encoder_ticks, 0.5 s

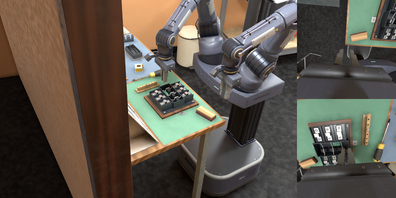R joints -50 45 -31 87 4 61 23, 466 -3 964, 0 0 -100, 1 -100 0, 8. L joints 8 -2 5 114 -21 68 5, 341 289 1027, 0 0 -100, -1 -100 0, 20. Torso joints 499. Base. Camera 1146 1092 1915, -36 -67 -64, -88 48 0
1478,2558,1694,3042,2089,2743,2308,8,2140,2030,2109,3345,1805,2822,2104,20,499,0,0,2048

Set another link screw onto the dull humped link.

1392,2585,1721,3089,2108,2698,2404,0,2140,2031,2109,3345,1805,2821,2105,20,499,0,0,2048
